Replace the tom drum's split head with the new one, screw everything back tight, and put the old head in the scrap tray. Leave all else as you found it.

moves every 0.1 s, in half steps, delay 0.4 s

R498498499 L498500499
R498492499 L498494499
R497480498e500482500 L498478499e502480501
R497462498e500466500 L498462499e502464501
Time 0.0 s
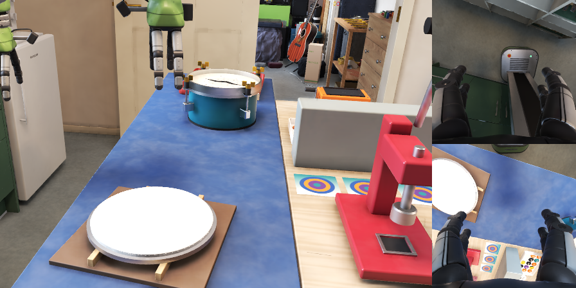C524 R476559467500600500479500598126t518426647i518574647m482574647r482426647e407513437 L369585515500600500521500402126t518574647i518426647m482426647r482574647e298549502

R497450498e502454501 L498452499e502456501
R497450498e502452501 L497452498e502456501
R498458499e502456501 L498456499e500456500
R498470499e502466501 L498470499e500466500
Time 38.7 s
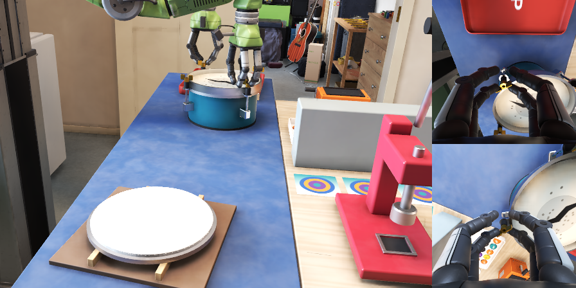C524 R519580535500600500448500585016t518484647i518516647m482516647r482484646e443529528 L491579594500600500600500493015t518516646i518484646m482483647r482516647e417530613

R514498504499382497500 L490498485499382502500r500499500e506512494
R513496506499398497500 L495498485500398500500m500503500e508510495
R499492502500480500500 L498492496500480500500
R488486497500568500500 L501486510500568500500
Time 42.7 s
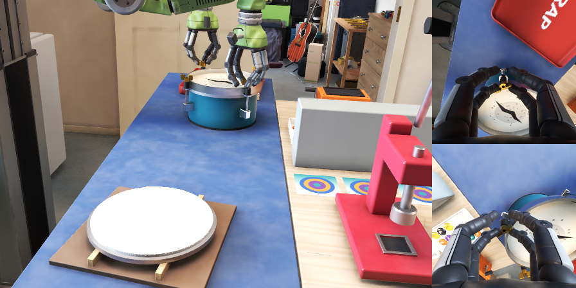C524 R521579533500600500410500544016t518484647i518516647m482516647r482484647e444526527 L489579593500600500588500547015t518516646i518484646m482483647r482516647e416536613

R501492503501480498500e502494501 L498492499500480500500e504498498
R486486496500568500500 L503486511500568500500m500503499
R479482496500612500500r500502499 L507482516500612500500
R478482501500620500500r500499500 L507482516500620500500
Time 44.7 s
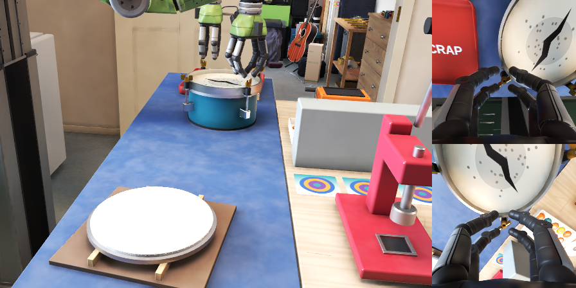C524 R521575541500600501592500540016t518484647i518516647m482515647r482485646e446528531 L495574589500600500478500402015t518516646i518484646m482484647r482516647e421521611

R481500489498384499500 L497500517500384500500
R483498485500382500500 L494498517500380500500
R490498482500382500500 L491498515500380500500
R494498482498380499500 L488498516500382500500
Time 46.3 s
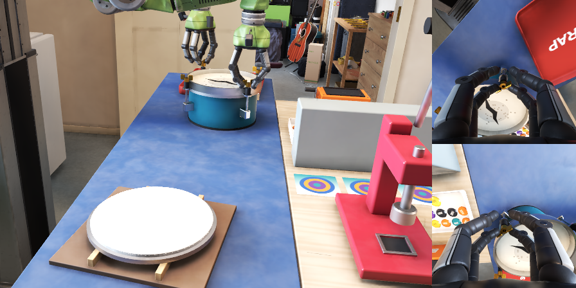C524 R523579533500600501400500502016t518484647i518516647m482516647r482484647e446524527 L487579592501600500559499581015t518516646i518484646m482483647r482516647e415538613

R480482497500612500500e487518499 L506482518500612500500e503484502
R477482500500618500500 L507482516500620500500
R479482504500618500500 L510482511500620500500m500499500
R481484507500618500500 L512484507500618500500
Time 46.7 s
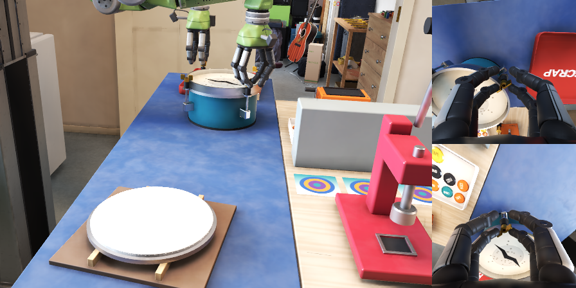C524 R525578533500600501407500463016t518484647i518516647m482516647r482484647e448521527 L487578590500600500524500597015t518516646i518484646m482484647r482516647e415538612

R484490511501620503500 L516488505500620500500
R487494513501620503500 L517492503501620498500m500499500
R491496515501620503500 L515496498499620497500
R494498517502618501500 L513498494498618499500e512468496
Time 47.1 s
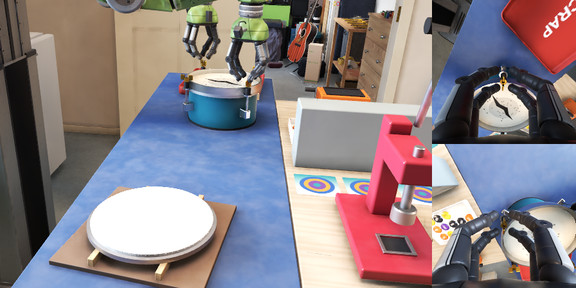C524 R521575533501600501412501548016t518484647i518516647m482516647r482484647e445525527 L489575593500600500590500543015t518516646i518484646m482486647r482516647e416533613

R497498517500618500500 L511498490500618500500
R499496518500620500500 L510498487501618498500
R504498516502620501500 L508498484499618497500
R510498515502618501500e510498503 L504498482499620497500e509498494
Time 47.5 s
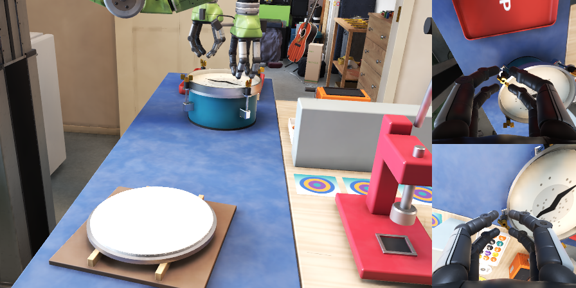C524 R519574536500600501483499599016t518484647i518516647m482515647r482484647e444528528 L493574593500600500590500456015t518516646i518484646m482484647r482516647e419527613

R512502512500618500500e516494505 L497502482500620500500e507500492
R512506507500610500500e516496505 L493506484500610500500
R507518504500570500500 L496518491498568499500
R500532500500526500500 L495532497500526500500
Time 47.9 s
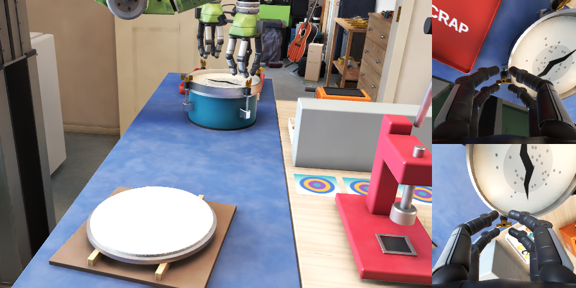C524 R520574540500600501566499575016t518484647i518516647m482515647r482484647e445529530 L495574590500600500522500403015t518516646i518484646m482484647r482516647e421521611

R497522501 L497524498
R496506500501500498500
hold
L497498501
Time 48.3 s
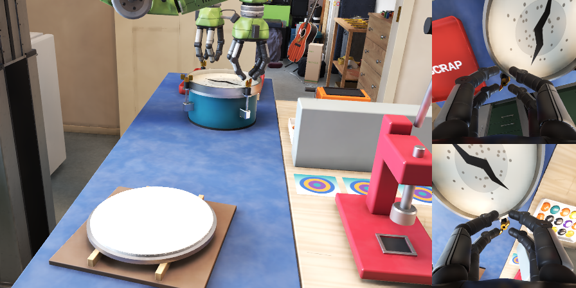C524 R522577542500600500598500520016t518484647i518516647m482515647r482484647e447529531 L495577588500600500459500409015t518516646i518484646m482484647r482516647e421521611

R496498500500492500500 L497498501500494500500
R492500498500456500500 L499500506500468500500
R487500494500418500500 L500500512500442500500
R485498491500400500500 L499500513500430500500
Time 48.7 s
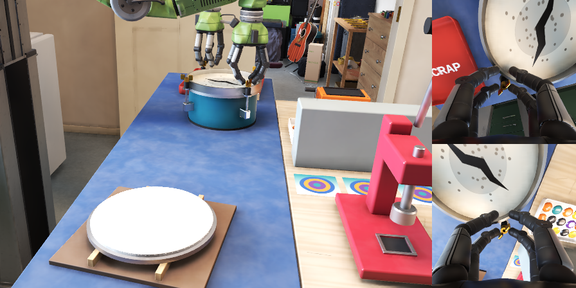C524 R522579542500600500598500520016t518484647i518516647m482515647r482484647e446530531 L495579587500600500459500409015t518516646i518484646m482484647r482516647e421523610

R484498488498396499500 L497498512501426498500
R488498486498394499500 L495498511501426498500
R490498485500394500500 L497498510500428500500
R496498484499396502500 L495498509500428500500
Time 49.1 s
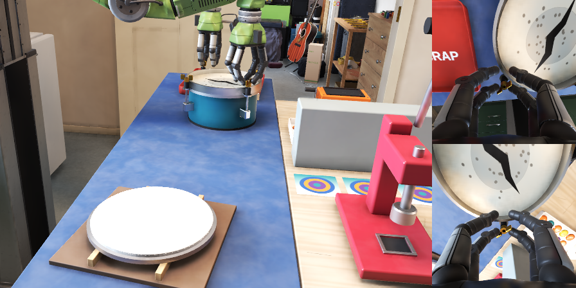C524 R521579541500600501582500557016t518484647i518516647m482516647r482484647e445531531 L495579589500600500487500401015t518516646i518484646m482484647r482516647e421524611

R498498485500396500500 L494498510500428500500
R500498484500394500500 L492500509500428500500
R504498486500394500500 L490500508500428500500
R507498488498396499500 L489500507500428500500
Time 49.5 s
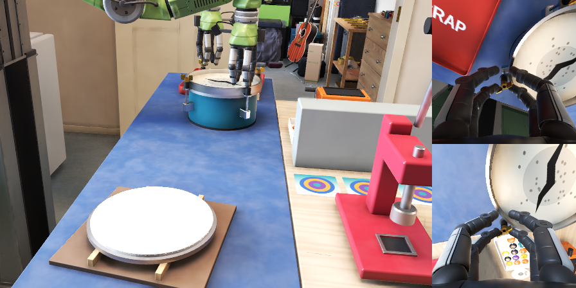C524 R519579538500600500517500599016t518484647i518516647m482516647r482484647e443532529 L495579591500600500541500409015t518516646i518484646m482484647r482516647e421527612

R509498489498396499500r500501500 L489500507500428500500
R511498490500394500500 L488500504500428500500
R511498493500396500500 L486498503500428500500
R513496498501396498500 L486498501499428502500
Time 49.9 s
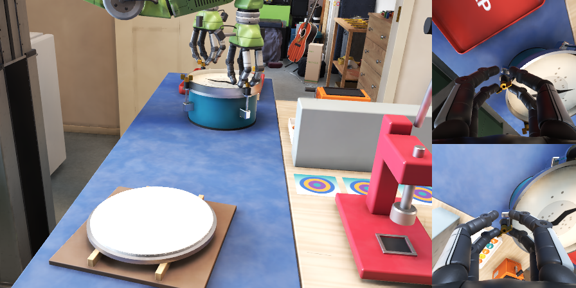C524 R520579535500600500442499582016t518484647i518516647m482516647r482484647e443529528 L493579593501600500582499443015t518516646i518484646m482484647r482516647e419530612

R510496499501410498500t500498500i500503500m500503500r500497500 L488498500499440502500t500503500i500497500m500497500r500503500
R500498500500482500500t500497500r500496500 L498498499500500500500
R490498501498558499500m500503500r500497500 L507498497500564500500t500503500i500497500
R489496507498586499500 L508498491500590500500
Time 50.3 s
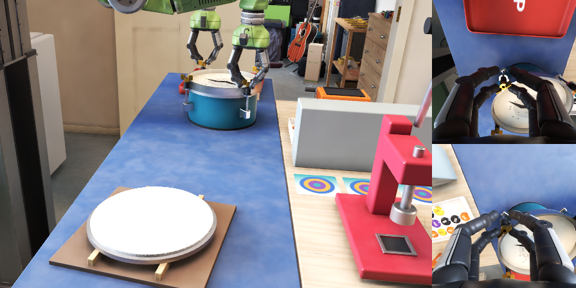C524 R523579533499600500402499517016t518484647i518516647m482516647r482485647e446525527 L491579594501600500600499494015t518516646i518484646m482484647r482516647e417533613

R490496513500582500500 L503496488501584498500
R494494513500558500500 L498494487501558498500
R497496512500532500500 L496496491500532500500
L497496493
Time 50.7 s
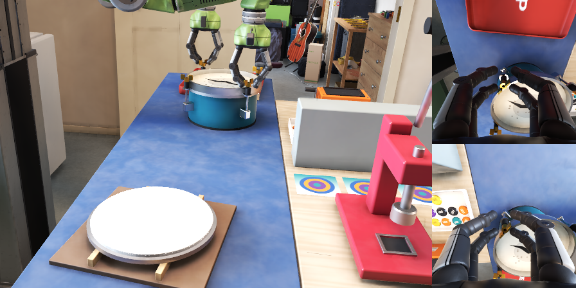C524 R523579533500600500402500519021t518481647i518518647m482518647r482481647e446524527 L491579593500600500598500481022t518519646i518481647m482481647r482518647e418533613

R499498502500504500500 L497498498
L497498501500500500500
hold
hold
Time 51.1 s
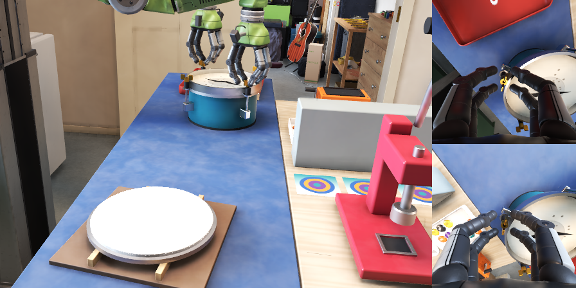C524 R522578536500600500415500553022t518481647i518519647m482519647r482481647e446526528 L492578591500600500584500446023t518519646i518481647m482481647r482519647e418531612

hold
R495498501501512498500 L497500498500512500500
R495498501501524498500 L497500498500526500500
R495498501500528500500 L498500499501532498500
R496500502500528500500t500503500i500497500m500497500r500503500 L498500499501528498500t500498500i500503500m500503500r500497500
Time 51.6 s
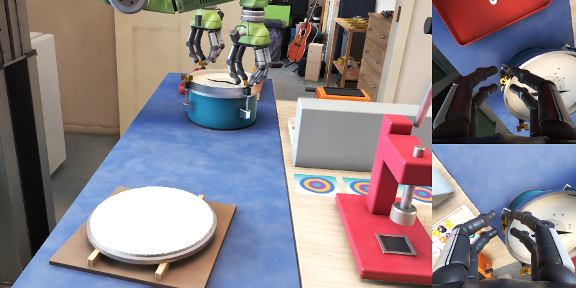C524 R522578536500600500416500554022t518481647i518519647m482519647r482481647e446526528 L492578591500600500584500446023t518519646i518481647m482481647r482519647e418531612

R497502501500518500500t500505500i500495500m500495500r500505500 L498502499500518500500t500495500i500505500m500505500r500495500
R496504500t500505500i500495500m500495500r500505500 L498504499i500505500m500505500r500495500
Rt500505500i500494500m500495500r500505500 Lt500496500i500505500m500505500r500495500
Rt500505500i500494500m500495500r500505500 Lt500496500i500505500m500505500r500495500
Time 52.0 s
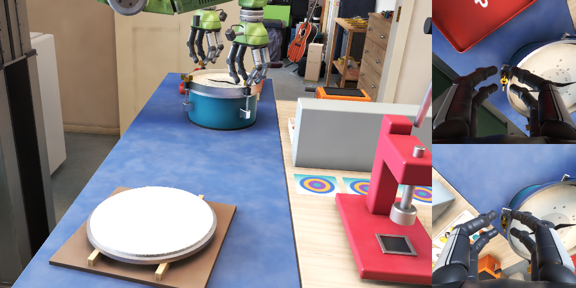C524 R522578536500600500426500567022t518481647i518519647m482519647r482481647e445527528 L492579591501600500573500431022t518519646i518481647m482481647r482519647e418530612

Rt500505500i500494500m500495500r500505500 L497498501t500496500i500505500m500505500r500495500
Rt500505500i500494500m500495500r500506500 Lt500496500i500505500m500506500r500494500
Rt500505500i500494500m500495500r500506500 Lt500496500i500505500m500506500r500494500
Rt500504500m500495500r500503500 Lt500496500i500505500m500506500r500497500
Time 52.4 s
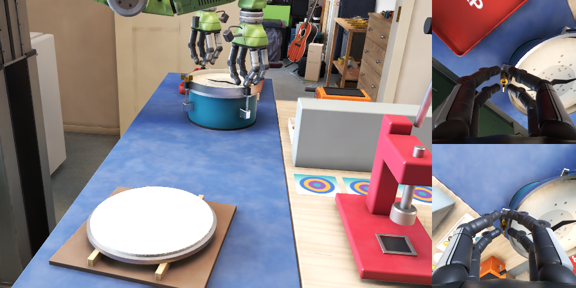C524 R522579536500600500430500571009t518488647i518512647m482513647r482487647e445527528 L492579590500600500569500428011t518514646i518487647m482487647r482513647e418530612

Rt500507496i500488494m500488494r500512494 Lt500496500i500504500m500501499r500499499
Rt500511494i500482490m500482491r500518490 Lt500497499i500505498m500508497r500492497
Rt500503497i500493496m500493496r500508496 Lt500487493i500520489m500523488r500477488
Rt500514492i500479487m500478487r500523487 Lt500493496i500513493m500515493r500484493
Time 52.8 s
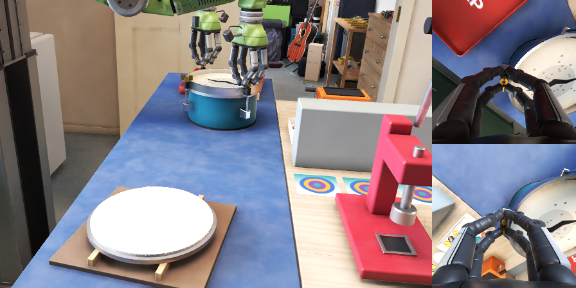C524 R522579536500600500430500571000t518493647i518507648m482509647r482491648e445527528 L492579590500600500569500428000t518508646i518492647m482491648r482509648e418530612

Rt500526483i500464473m500463473r500538473 Lt500491495i500514492m500519490r500481490
R497496501t500531478i500458464m500457464r500544463 L497496501t500479487i500530479m500535477r500465477
R497492501m500458465 L497494501t500470478i500541464m500546461r500454461
R497490501r500543465 L497492501m500545462r500454462
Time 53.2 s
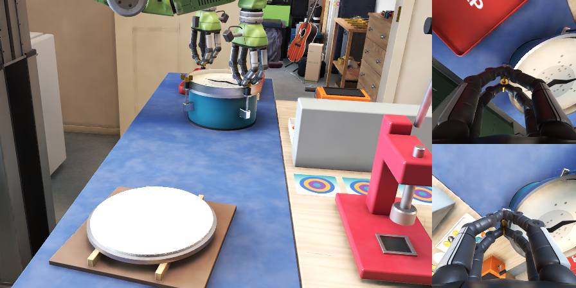C524 R522579536500600500430500571000t518493646i518505646m482508647r482492647e445527528 L492579590500600500569500428000t518505646i518496646m482493647r482508647e418530612

R498490499m500458466 L497490501i500541465
L497492501
R498496499 Lt500471480
L498498499
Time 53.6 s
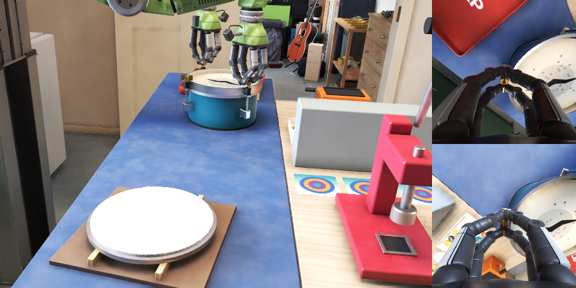C524 R522578536500600500430500571000t518495645i518504645m482506645r482494646e445527528 L492579591500600500569500428000t518505645i518496645m482494647r482507646e418530612

hold
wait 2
R489492498 L492492505500488500500
R479488492500498500500 L486488508500470500500
R457490483502494501500 L476490513500444500500
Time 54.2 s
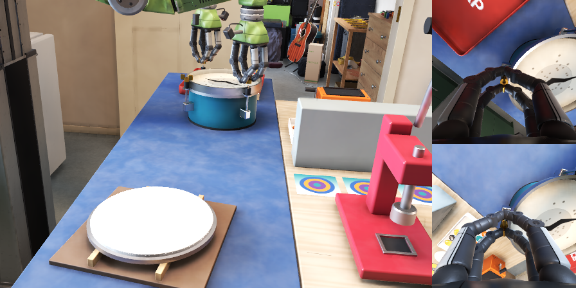C524 R522577536500600500430500571000t518495645i518504645m482506645r482493646e446527528 L492578590500600500569500428000t519505645i518496645m482494647r482507646e418529612

R437496473502490501500 L466496517500422500500
R419502467500488500500 L460500520500404500500
R412504463499488502500 L455500520500396500500
R409510461499488502500 L455500517499392502500
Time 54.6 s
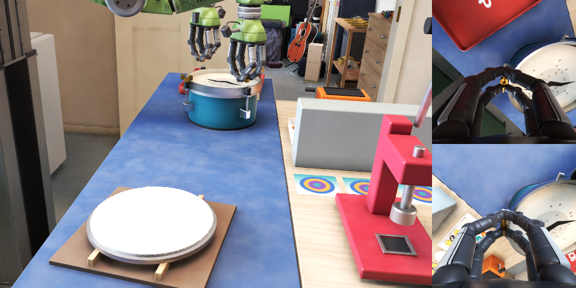C524 R519576535500600500429500570000t518495645i518504645m482506645r482493646e444527528 L490576592500600500580500439000t519505645i518496645m482494647r482507646e417529612

R412518463499486502500 L457504513499392502500e469514509
R424540468499488502500e459512494 L459522510501392503500e467518508
R436562475501490503500 L461544507501396503500
R450580482499492502500 L469574505502412501500
